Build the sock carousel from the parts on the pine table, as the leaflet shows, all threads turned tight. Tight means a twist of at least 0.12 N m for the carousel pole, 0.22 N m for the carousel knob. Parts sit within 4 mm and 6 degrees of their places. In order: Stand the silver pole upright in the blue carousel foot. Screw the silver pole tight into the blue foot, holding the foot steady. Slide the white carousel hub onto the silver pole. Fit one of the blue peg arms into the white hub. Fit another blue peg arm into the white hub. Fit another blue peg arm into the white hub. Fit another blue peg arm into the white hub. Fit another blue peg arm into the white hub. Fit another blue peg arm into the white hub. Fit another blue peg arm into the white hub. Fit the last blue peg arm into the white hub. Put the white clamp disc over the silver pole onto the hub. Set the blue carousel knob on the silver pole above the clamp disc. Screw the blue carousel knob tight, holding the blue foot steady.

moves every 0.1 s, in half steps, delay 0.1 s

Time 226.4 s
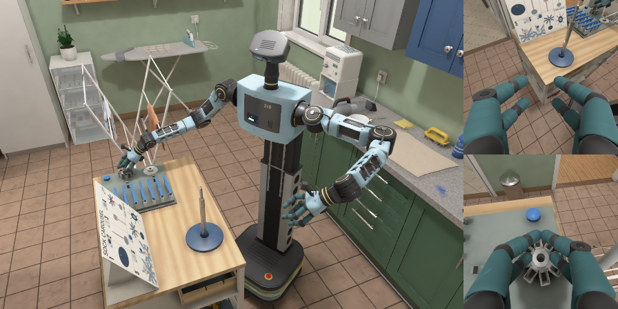C535 R350774609429569483477500597000t519495632i519507632m481519631r481481631e456722652 L548708454424564511515500599034t518525631i519475631m481475631r481525631e637668508

Rt500504498i500494497m500496499r500503499
Rt500505498i500493497
R501494502t500504498i500494497
R501468502
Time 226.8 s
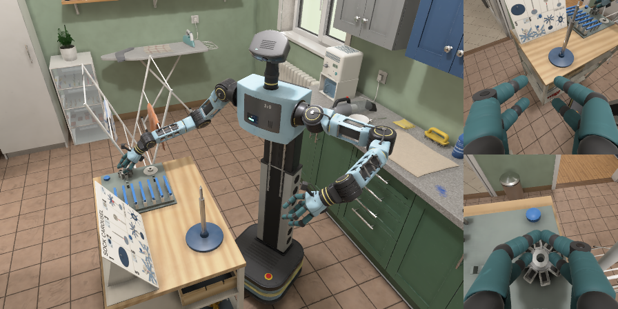C535 R350774609429569483477500597000t519495631i519507631m481519631r481481631e456722652 L548708454424564511515500599034t518525631i519475631m481475631r481525631e637668508

R504438502498498501500r500504499
R507416500e498482531
R515408497i500495498e499480533
R528402488503494500500t500503499e500478534
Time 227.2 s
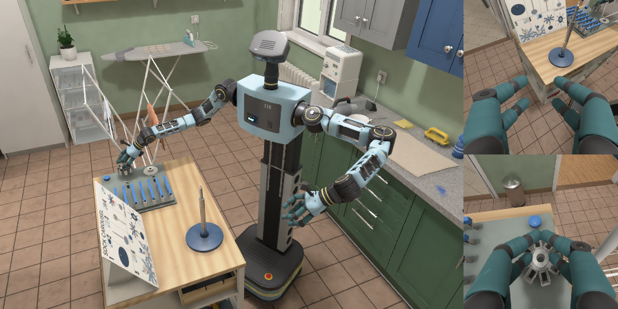C535 R350764609429568483477500597000t519495631i519507631m481519631r481481631e456721655 L548708454424564512515500599034t518525631i519475631m481475631r481525631e637668508

R547396479504490499500e504478537
R562394470506486498500e505478538 L501500502
R576394466508484497500e504478534
R583396461507482495500e501478529
